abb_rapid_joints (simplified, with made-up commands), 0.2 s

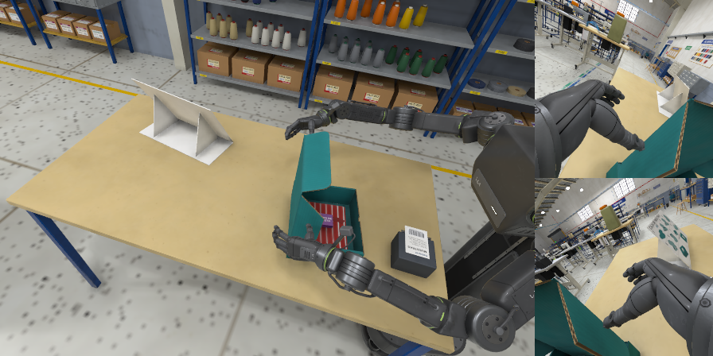R joints 58 41 -44 74 83 -35 51, 712 -198 256, 27 87 -41, 95 -30 0, 76, tips 12 -5 105, 18 84 105, 4 83 105, -11 84 102, -23 82 89. L joints 59 38 -42 69 88 -38 43, 719 194 255, 23 -88 -41, -97 -25 0, 76, tips 12 5 104, 17 -84 105, 3 -84 106, -10 -84 103, -23 -82 89. Torso joints 715. Base. Camera 788 648 906, 2 -70 -72, -99 -10 7
T_ROB_R: MoveAbsJ [57.9,41.3,-44.3,74.0,83.1,-35.2,51.3], v10, fine, tool0;
T_ROB_R: g_MoveTo 75.6;
T_ROB_R: Set_thumb [12.3,-4.7,104.7];
T_ROB_R: Set_index [18.0,83.8,104.8];
T_ROB_R: Set_middle [3.8,83.2,105.1];
T_ROB_R: Set_ring [-10.6,84.0,102.3];
T_ROB_R: Set_little [-23.2,82.0,88.9];
T_ROB_L: MoveAbsJ [58.8,38.1,-42.0,68.7,87.9,-38.3,43.0], v10, fine, tool0;
T_ROB_L: g_MoveTo 76.3;
T_ROB_L: Set_thumb [12.3,5.2,104.3];
T_ROB_L: Set_index [17.4,-83.9,105.0];
T_ROB_L: Set_middle [3.0,-83.6,105.6];
T_ROB_L: Set_ring [-10.4,-84.1,102.6];
T_ROB_L: Set_little [-23.0,-82.4,88.7];
Set_torso [714.8];
Set_base [0.0,0.0,0.0];

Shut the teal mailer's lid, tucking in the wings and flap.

T_ROB_R: MoveAbsJ [56.8,40.5,-43.6,76.9,88.0,-38.1,46.0], v150, fine, tool0;
T_ROB_R: g_MoveTo 76.0;
T_ROB_R: Set_thumb [12.3,-5.5,104.8];
T_ROB_R: Set_middle [3.8,83.5,105.9];
T_ROB_R: Set_ring [-10.5,83.6,102.2];
T_ROB_R: Set_little [-23.0,83.9,87.8];
T_ROB_L: MoveAbsJ [57.7,37.1,-40.9,70.7,92.9,-42.4,37.0], v150, fine, tool0;
T_ROB_L: g_MoveTo 76.5;
T_ROB_L: Set_thumb [12.4,5.1,104.4];
T_ROB_L: Set_index [18.0,-84.2,104.9];
T_ROB_L: Set_middle [3.0,-83.1,105.6];
T_ROB_L: Set_ring [-10.4,-83.3,102.5];
T_ROB_L: Set_little [-23.4,-83.4,87.8];
